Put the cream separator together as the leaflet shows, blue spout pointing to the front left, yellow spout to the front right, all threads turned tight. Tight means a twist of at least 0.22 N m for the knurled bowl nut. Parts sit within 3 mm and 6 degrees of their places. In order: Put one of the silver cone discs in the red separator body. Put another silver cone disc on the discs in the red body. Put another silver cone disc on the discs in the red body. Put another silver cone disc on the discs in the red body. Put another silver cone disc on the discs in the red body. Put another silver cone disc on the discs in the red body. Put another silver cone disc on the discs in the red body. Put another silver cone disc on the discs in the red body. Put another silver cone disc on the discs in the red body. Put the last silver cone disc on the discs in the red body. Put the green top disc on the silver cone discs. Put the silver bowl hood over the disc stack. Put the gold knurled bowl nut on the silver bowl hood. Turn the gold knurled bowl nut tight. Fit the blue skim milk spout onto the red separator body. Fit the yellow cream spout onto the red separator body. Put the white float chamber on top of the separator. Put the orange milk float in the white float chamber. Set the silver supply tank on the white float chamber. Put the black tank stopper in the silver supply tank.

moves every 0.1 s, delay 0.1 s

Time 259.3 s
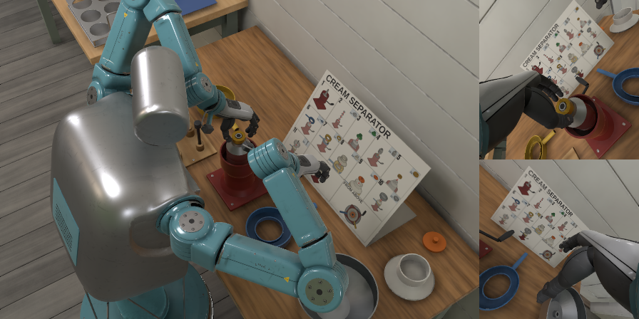C553 R534766433500600500586500551096t515488623i521606624m504606625e541755365 L498776482500600500421500439044t516482624i522423625m504424625e448698527

L500501501500464500500e537524491
L499501501500478501500e524518495
L499501500501491501500
hold
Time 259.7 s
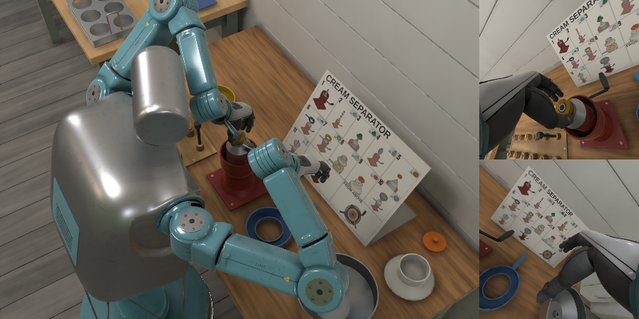C553 R534766434500600500586500551096t515488623i521606624m504606625e541756365 L497776483500600500447500415044t516482624i522423625m504424625e458705525

L500500500500500500500
Lt499499500i500501500
Lt499495500i500504500m500504500
hold
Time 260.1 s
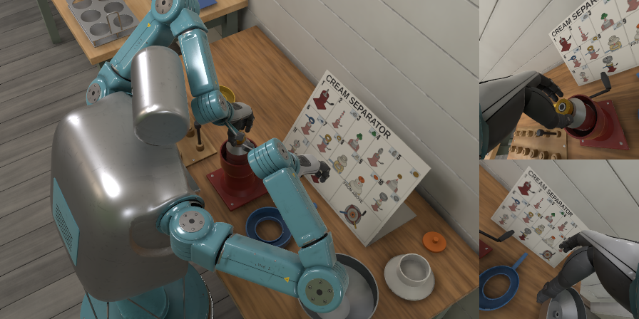C553 R534766434500600500586500551096t515488623i521606624m504606625e541756365 L497776483500600500447500415043t515482624i521424625m504424625e458705525

Lt500496500i500504500m500504500
Lt500501500i500504500m500504500
Li500504500m500504500
Li500504500m500504500
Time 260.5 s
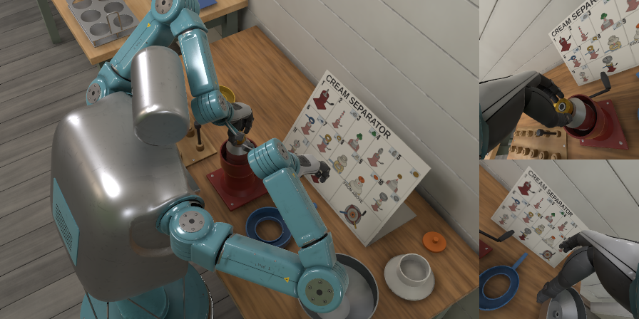C553 R534766434500600500586500551096t515488623i521606624m504606625e541756365 L497776482500600500447500415036t515480624i521430625m504430625e458705525

Li500504500m500504500
Li500504500m500499500
Lt501491499i499504499m500501500
Lt502478495i499511496m500506498
Lt503472492i499516494m500508497
Lt502478494i499513496m500506498
L500500500500508500500t502478494i499514496m500508498
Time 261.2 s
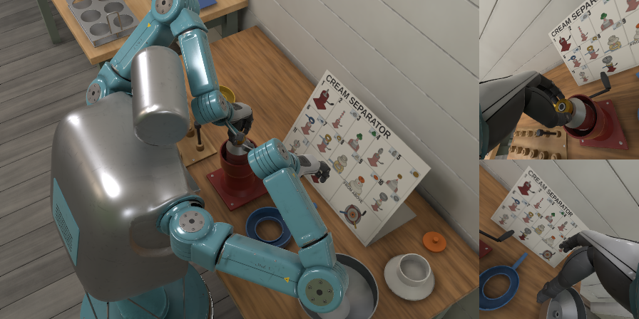C553 R534766433500600500586500551096t515488623i521606624m504606625e541756365 L497776482500600500446500416030t515477624i521433625m504432625e458705525

L500500500500520500500
L499500500500535500500
L499500500500546500500
L499500500499552500500t500475493i500516495m501508497e480522550
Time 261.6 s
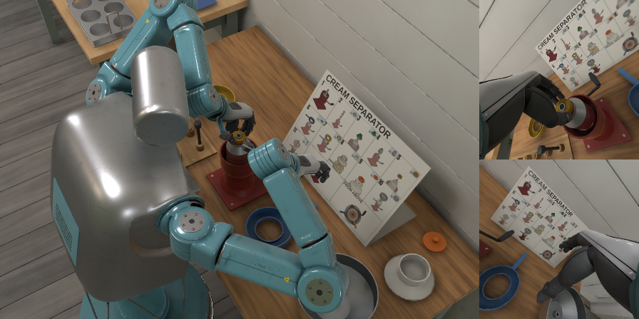C553 R534766433500600500586500551096t515488623i521606624m504606625e541756365 L497776482500600500415500448030t516477624i521433625m503433625e455709537

L498500500499554500500t500472492i499519494m501509497
L498500500500554500500t501469490i499521493m501510496
L498500501500554500500e479537542
L498501501499553500500m501511496
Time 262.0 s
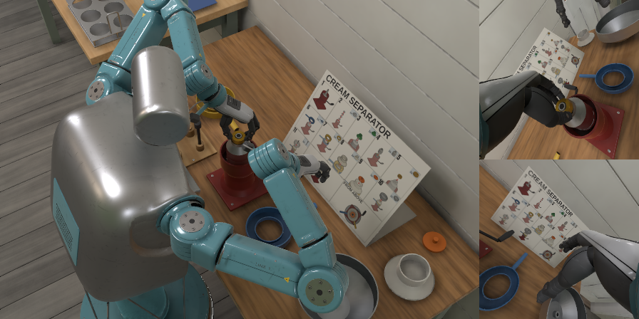C553 R534766433500600500586500551096t515488623i521606624m504606625e541756365 L497776482500600501403500523029t516476624i522433625m504433625e446722556

L498500502499551500500t500470490
L498500502500551501500e503544518
L499501502500552501500
L499501503499554501500
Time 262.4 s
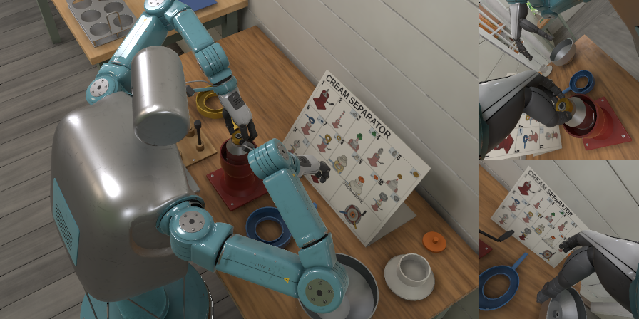C553 R534766433500600500586500551096t515488623i521606624m504606625e541756365 L496776482500600500453500588029t515476624i522432625m504432625e447739563

L499501503500554501500
L500501503500554501500
L500501503500555501500
L500500503500555501500e536509469
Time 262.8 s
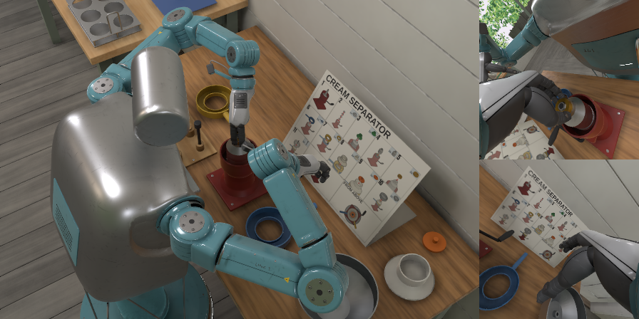C553 R534766433500600500586500551096t515488623i521606624m504606625e541756365 L496776483500600500519500598029t514475624i522432625m504431625e460750557

L501500503501555501500e533499466
L501500503501554500500e530491463
L501501502501554500500t503472490m501514495e524478463
L501500502501555500500e517465464
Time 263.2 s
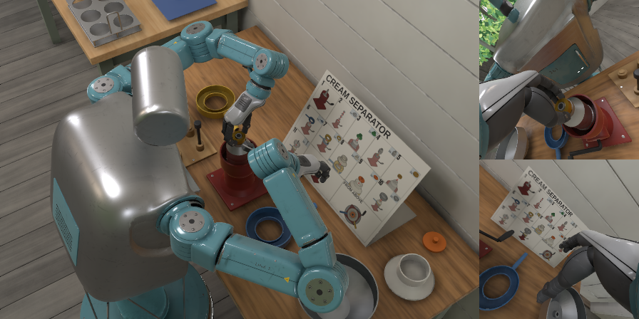C553 R534765433500600500586500551096t515488623i521606624m504606625e541755365 L496777483501600499583500555029t513475624i522432625m504431625e472747542

L502500502501555500500e512459463
L502500502501549500500e508463465
L501500502501539500500e502467472
L501500502501526500500e499475481
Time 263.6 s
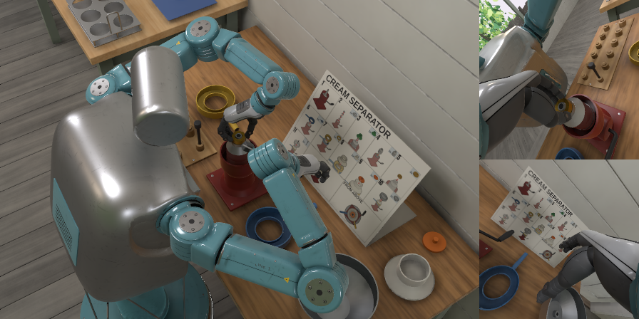C553 R534765433500600500586500551096t515488623i521606624m504606625e541755365 L497777483500600499599500489029t517476624i521433625m503432625e475732529

L501500502501512500500
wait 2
Lt497471490m501512495
Lt498485496i500511497m501506498
Lt501500500i500501500m500501500
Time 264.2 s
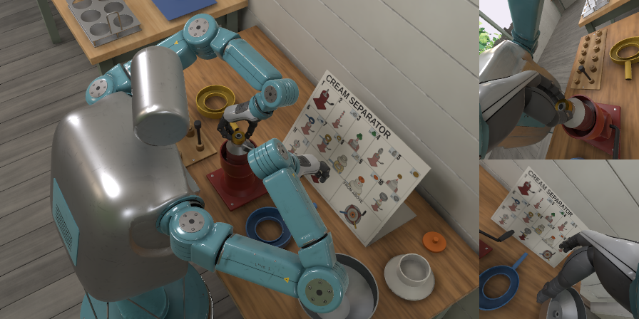C553 R534766433500600500586500551096t515488623i521606624m504606625e541756365 L497776483499600500598501479029t518476624i521433625m503432625e475729526

Lt500501500i500499500m500499500
Lt500501500i500498500m500499500
Lt500501500i500498500m500498500
Lt500502500i500498500m500498500
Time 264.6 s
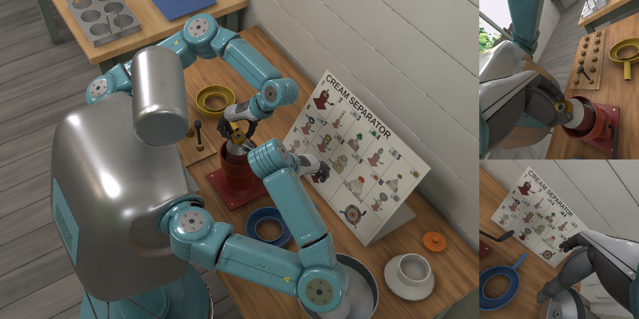C553 R534766434500600500586500551096t515488623i521606624m504606625e541756365 L497776484499600500598501479034t518478624i521430626m503429626e475729526

Lt499507500i500492500m501491499
Lt498508500i500491500m501491499
Lm501494500
Lt498502500
hold
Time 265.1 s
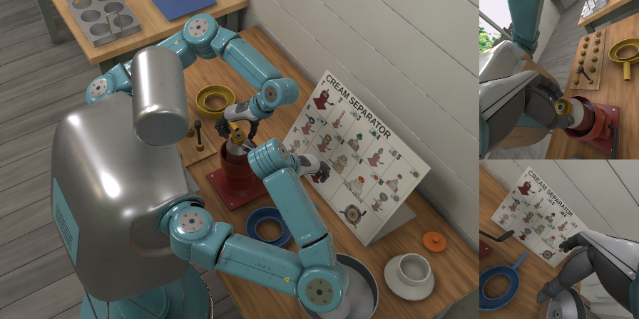C553 R534766434500600500586500551096t515488623i521606624m504606625e541756365 L497776484500600500598501479050t516486624i521421626m504420625e475729526

Lt499500500
L500494500e496491498
L499484501e492480495
L496478503500495500500e488478500
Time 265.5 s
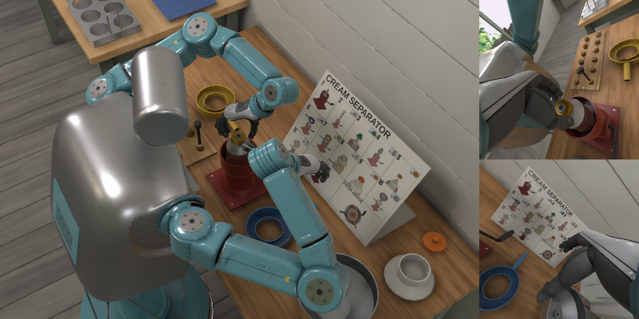C553 R534766434500600500586500551096t515488623i521606624m504606625e541756365 L497774484500600500598500479050t515486624i521421626m504420625e473725525

L492481508500489500500e485482510
L489488513500485500500
L486495515500483500500
L485498515500482500500
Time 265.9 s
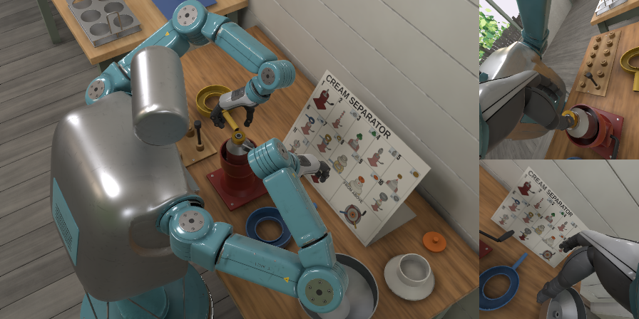C553 R534766434500600500586500551096t515488623i521606624m504606625e540755365 L492768488500600500600500498050t515486624i521421626m504420625e467720532

L486499515500481500500e480496526
L486499515500481500500e479495524
L485499516500481501500e477497525
L485499516499481501500e475498525
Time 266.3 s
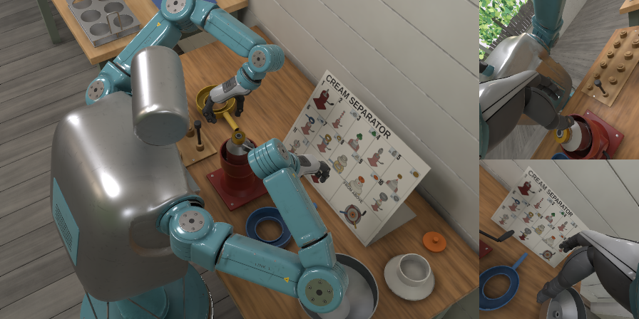C553 R534766433500600500586500551096t515488623i521606624m504606625e540755365 L486767495500600500597500526050t515486624i521421626m504420625e458718543

L486499516499481500500
L486499515500482500500
L485499515500482501500
L485499515500481501500
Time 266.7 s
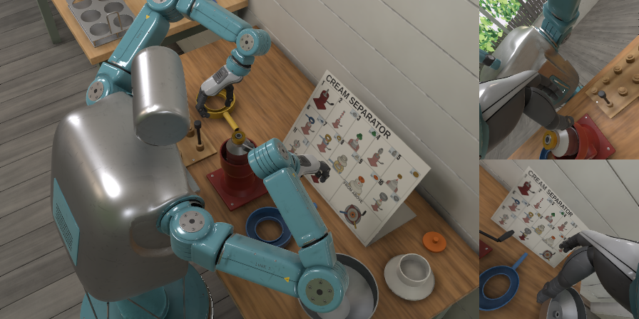C553 R534766433500600500586500551096t515488623i521606624m504606625e541756365 L479767502500600500584501554050t515486624i521421626m504420625e448718552

L486499515500481500500
L486499515500482500500e472509521
L485499515500482500500e471512521
L485500516500481500500e470514520
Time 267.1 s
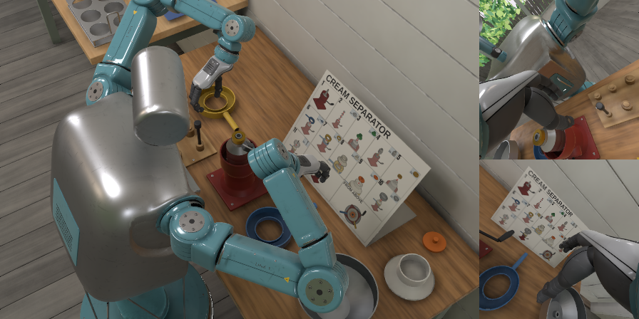C553 R534766434500600500586500551096t515488623i521606624m504606625e541756365 L473767509500600500566500575050t515486624i521421626m504420625e435721561

L486499516500481500500e470513517
L486499516500482501500
L486499515500482501500
L485499515500481500500
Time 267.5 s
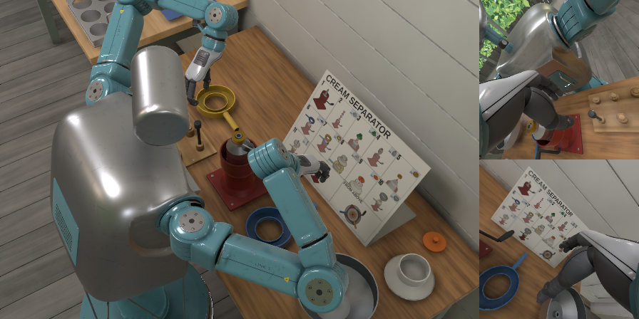C553 R534766434500600500586500551096t515488623i521606624m504606625e541756365 L467766515500600500543500590050t515486624i521421626m504420625e422726568

L485499515500481500500e466515510
L485499515500482500500e467516508
L486499515500482501500e468516506
L486499515500482500500
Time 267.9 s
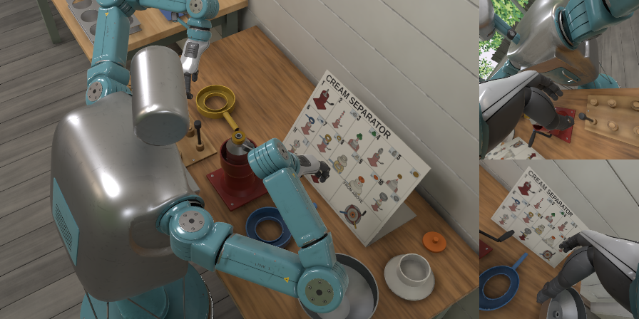C553 R534766434500600500586500551096t515488623i521606624m504606625e541756365 L461766522500600499517501599050t515486624i521421626m504420625e407733571

L486499515500482500500
L488499513500485500500
L492500509501489501500
L495500505501493501500
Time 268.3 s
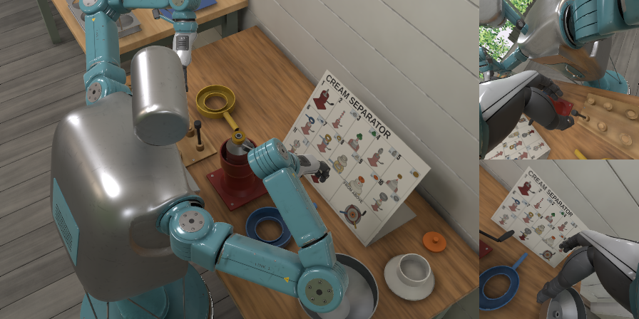C553 R534766434500600500586500551096t515488623i521606624m504606625e541756365 L456766526500600500497500600050t515486624i521421626m504420625e396739572

L498500502500497500500
hold
hold
B500497500
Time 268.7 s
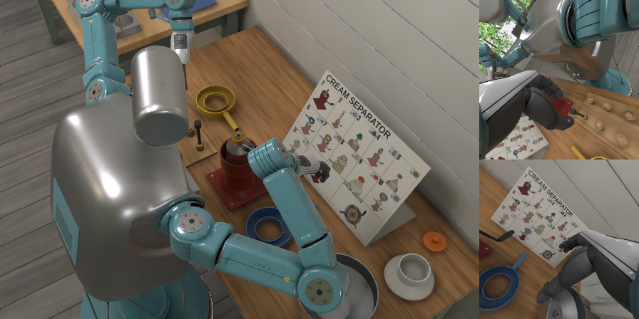C553 R534766433500600500586500551096t515488623i521606624m504606625e541756365 L456766527500600500495500600050t515486624i521421626m504420625e395739572

B500487500
B500474500
B500460500
B501450500
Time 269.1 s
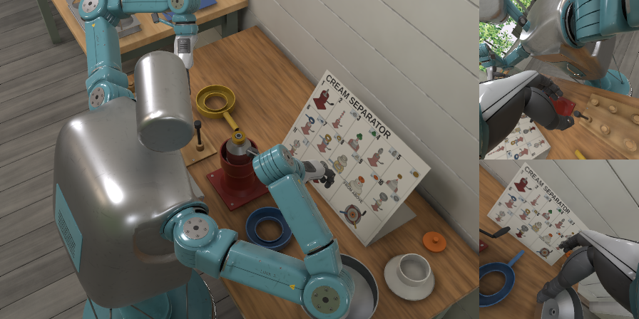C553 R539766425500600500586500551096t515488623i521606624m504606625e546756357 L461766518500600500496500600050t515486624i521421626m504420625e400739563

B501443500
B501439499
B500439499
B500443500
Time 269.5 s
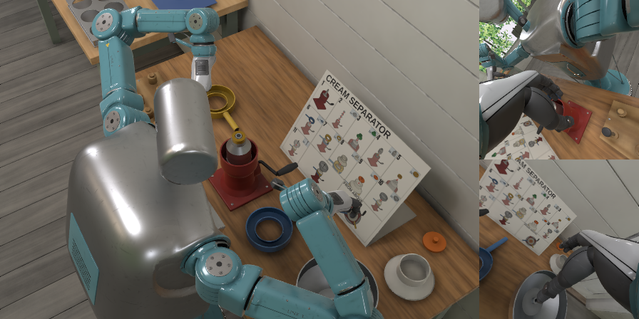C553 R553766402500600500586500551096t515488623i521606624m504606625e559756334 L475766495500600500496500600050t515486624i521421626m504420625e414739541

B500450500
B501459500
B501471500
B500485500
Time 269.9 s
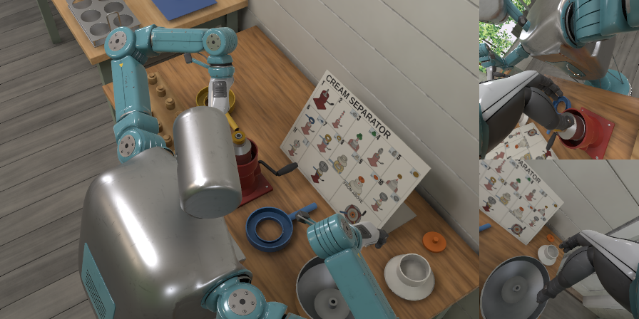C553 R563766386500600500586500551096t515488623i521606624m504606625e569756318 L485766479500600500496500600050t515486624i521421626m504420625e424739525

hold
hold
hold
hold
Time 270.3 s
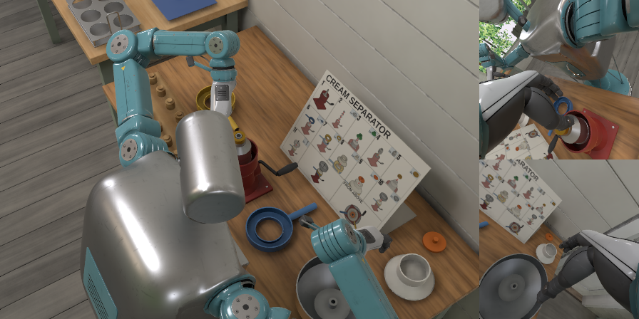C553 R563766386500600500586500551096t515488623i521606624m504606625e569756318 L485766479500600500496500600050t515486624i521421626m504420625e424739524

hold
hold
L511504504500503500500t500503500i500497500m500497500
L523508508500508500500t500508500i500492500m500492500
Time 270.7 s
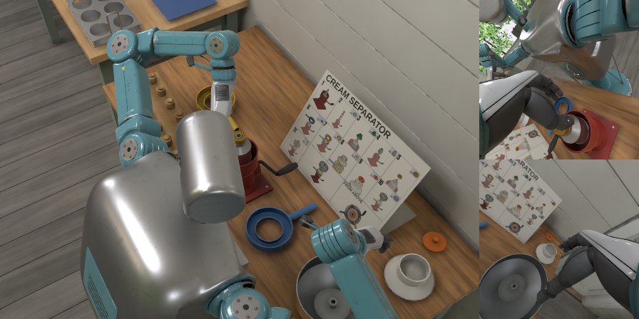C553 R562765386500600500586500551096t515488623i521606624m504606625e569756318 L488767480500600500499500600054t515487624i521419626m504419625e425739524

L537512512499512500500t500513500i500487500m500487500
L545515514499515500500t500516500i500484500m500484500e549490500
L548518514499517500500t500516499i500487500m500484500e554492497
L548519512500519500500t500511499e557495493
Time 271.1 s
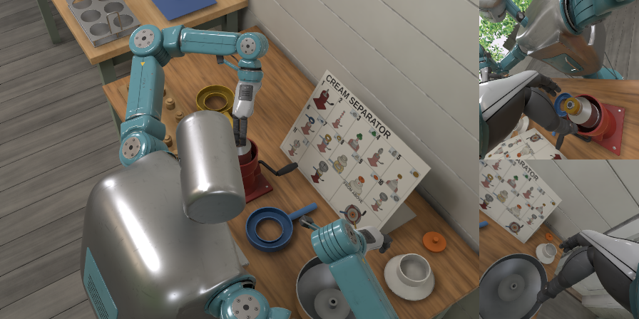C553 R563766386500600500586500551096t515488623i521606624m504606625e569756318 L504772485499600498518502598088t515504624i521401626m504401626e445735524

L545520509500519500500i500495499e557500490
L541520506500519499500e554505487
L536520502499520499500e548507485
L531520498500520500500
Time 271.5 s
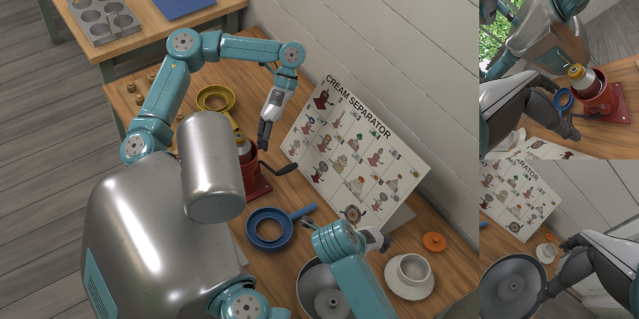C553 R563766386500600500586500551096t515488623i521606624m504606625e569756318 L521781488498600497545504589096t515510624i521397625m504397626e468737519

L526520494500519500500
L522520491500519500500
L517519488500520500500
L513519484500520500500
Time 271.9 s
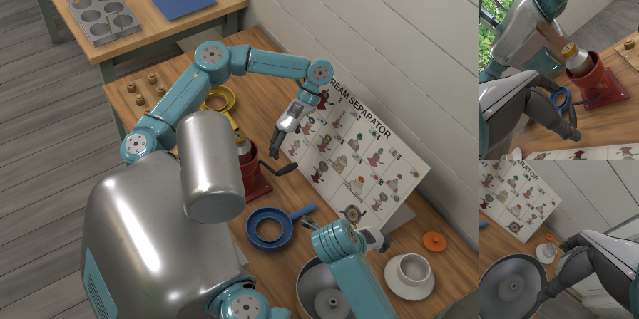C553 R563766386500600500586500551096t515488623i521606624m504606625e569756318 L531789484497600497568505573096t515510624i521397625m504397626e484741511

L508520480500519500500e522505483
L503520477500519500500
L498520474499519501500
L494520470499519501500
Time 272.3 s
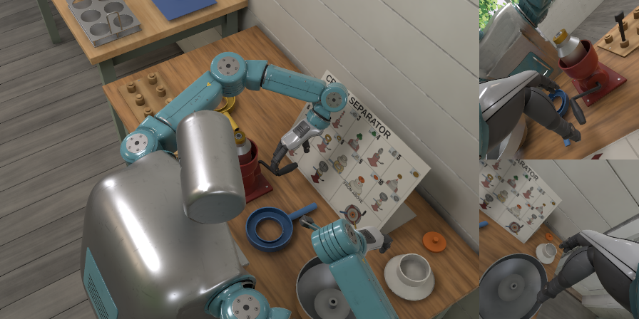C553 R563766386500600500586500551096t515488623i521606624m504606625e569756318 L532798475495600497586506550096t515510624i521397625m504397626e492745505

L490521466500519500500
L485522463500519500500e512507488
L480524460500519501500e513507486
L477525458499518501500e514509485
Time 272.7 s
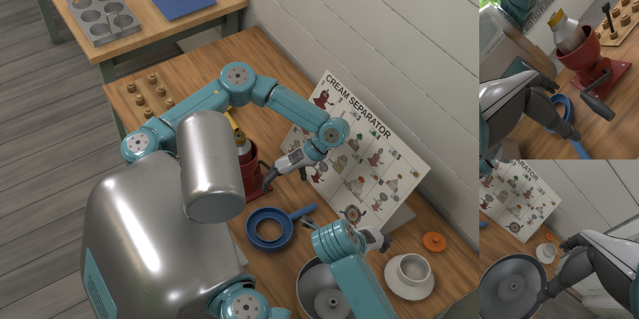C553 R563766386500600500586500551096t515488623i521606624m504606625e569755317 L526807459493600499597507524096t515510624i521397625m504397626e497748499

L475524458499517501500e514511484
L475521462500515501500e514511482
L480516469500511501500e511508484
L486511478499507501500
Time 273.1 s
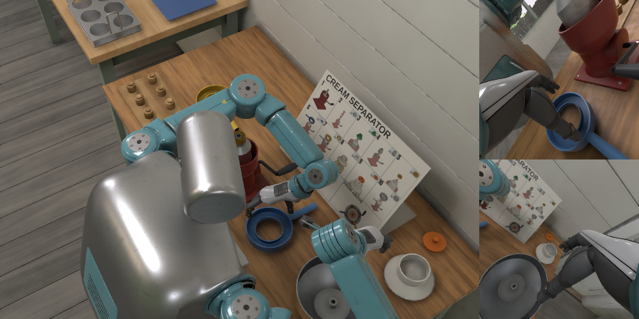C553 R563765386500600500586500551096t515488623i521606624m504606625e569756318 L516816443492600501600508503096t515510624i521397625m504397626e503752492

L493506489499504501500
hold
hold
hold
hold
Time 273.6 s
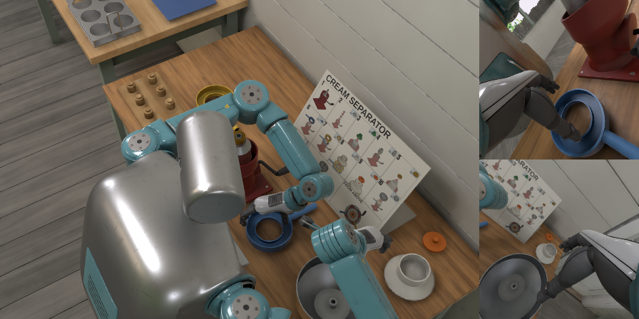C553 R563766386500600500586500551096t515488623i521606624m504606625e569756317 L515818441491600500600509499096t515510624i521397625m504397626e504753490

hold
Lt500503499i500495498m500498499
Lt499512495i500486493m500490495
Lt499518491i500481489m500482490
Lt502521485i500478484m500480487
Lt499514489i500486489m500488491
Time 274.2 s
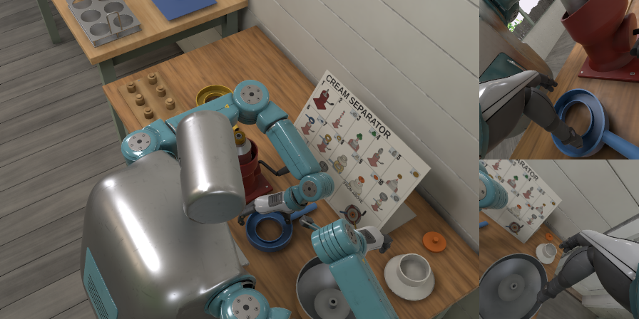C553 R563766386500600500586500551096t515488623i521606624m504606625e569756317 L515818441491600500600509499096t515527615i521377614m504379616e504753491

Lt500508492m500490492
Lt501506495i500499498
Lt501502497
L500500500500501500500t500497503i500505504m500503503
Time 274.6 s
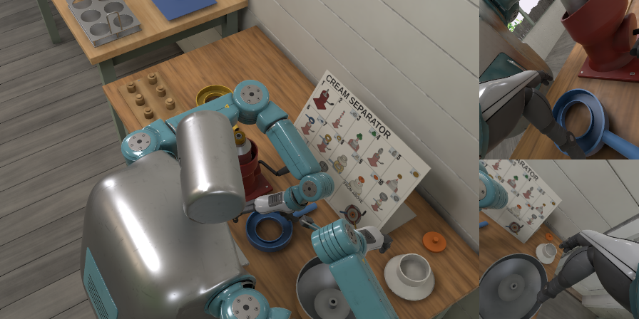C553 R563766386500600500586500551096t515488623i521606624m504606625e569756317 L515818441491600500600509499096t515536607i521371607m504370609e504753491

L500500500500504500500t500490508i500510508m500510508
L500500501500508500500t500488509i500512510m500512510
L500500501500513500500t500490507i500512509m500512509
L501500501500516499500t500494504i500511507m500511507
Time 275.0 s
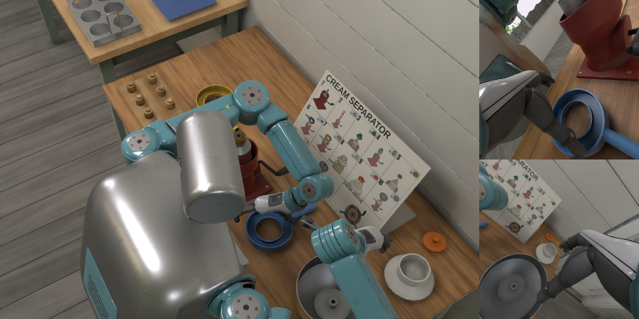C553 R563766386500600500586500551096t515488623i521606624m504606625e569756317 L515818441491600501599509491096t515526615i521381616m504380617e505753489

L501500502500518499500t500496502i500507504m500506503e505496490
L501500502500518500500t500497502m500504502
L501501502500518500500t500495502
L501501502500517500500t500499500i500503501m500502501
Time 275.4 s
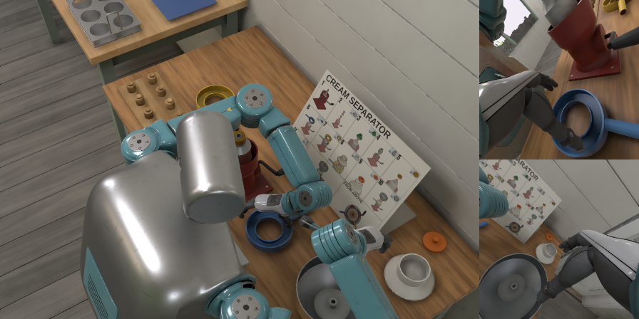C553 R563766386500600500586500551096t515488623i521606624m504606625e569755317 L515818442492600503594508466096t515520619i521390622m504389622e507753485

L501500501500513500500t500493501i500510503m500506501
L501500500501509500500t500502499i500499500m500500501
L501500500501505500500t500497501i499500500m500500501
L500500501t500501501i500495499m500497500
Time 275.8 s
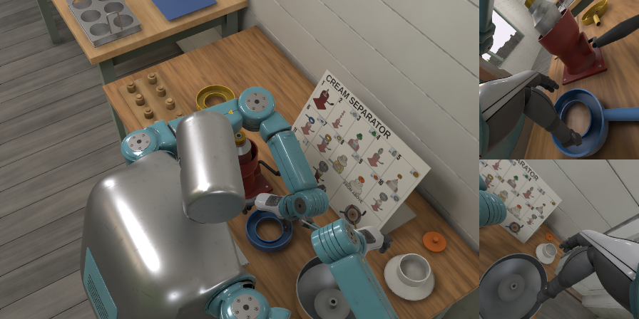C553 R563766386500600500586500551096t515488623i521606624m504606625e569756317 L515818442493600504586508450096t515516620i521393623m504391624e508753483

Li500498499
hold
L500501500
L500508500e500501500
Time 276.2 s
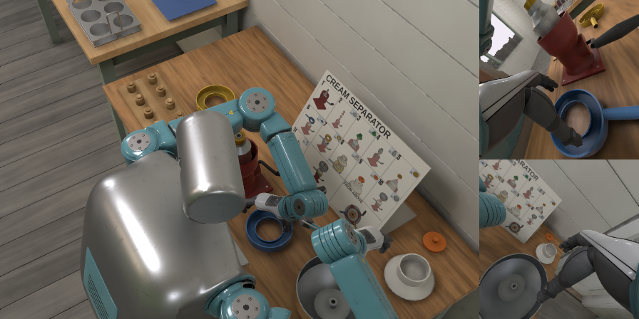C553 R563766386500600500586500551096t515488623i521606624m504606625e569756317 L515818442493600505586509449096t515516621i521391622m504390624e508753483

L500515500499500500500e501505499
L500518500
L500518500
L500515500
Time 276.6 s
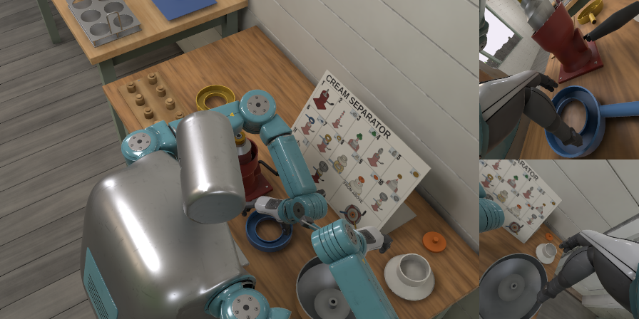C553 R563766386500600500586500551096t515488623i521606624m504606625e569756318 L515825442493600504586508449096t515516621i521390622m504389624e508756483

L500511500500500499500e500512501
L500506500
hold
hold
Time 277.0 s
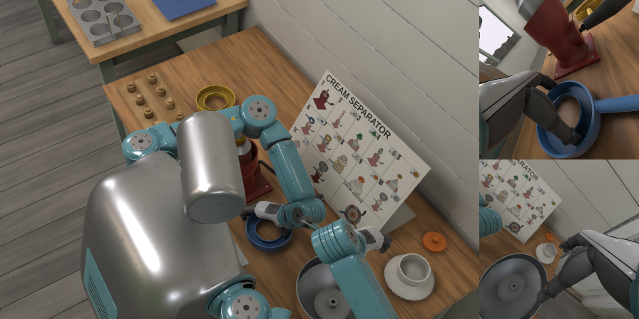C553 R563766386500600500586500551096t515488623i521606624m504606625e569756318 L516828442494600504586508449096t515516621i521390622m504389624e508759483

hold
Lt502487504i500514504m500516502
Lt502486503i500516504m500517502
Lt503483503i500517503m500517501
Lt502482503i501517503m500517500
